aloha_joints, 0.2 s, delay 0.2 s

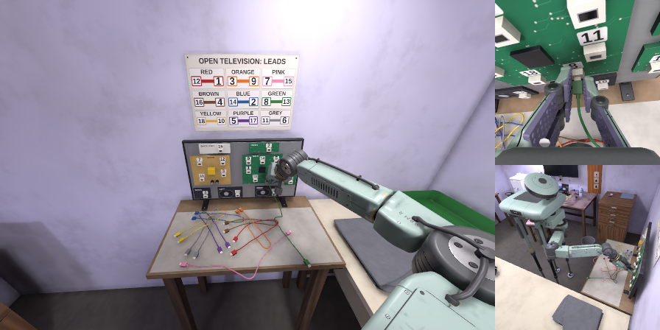R joints 72 107 -87 99 89 -46 45, 876 -143 170, 71 13 -69, -6 -97 -24, 13. Torso joints 606. Base. Head -3 27. Camera 247 -5 566, 89 -5 -45, -5 -100 0
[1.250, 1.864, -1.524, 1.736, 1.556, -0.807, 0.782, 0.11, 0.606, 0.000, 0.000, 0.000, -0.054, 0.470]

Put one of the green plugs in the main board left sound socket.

[1.255, 1.857, -1.542, 1.767, 1.452, -0.750, 0.869, 0.00, 0.606, 0.000, 0.000, 0.000, -0.054, 0.470]
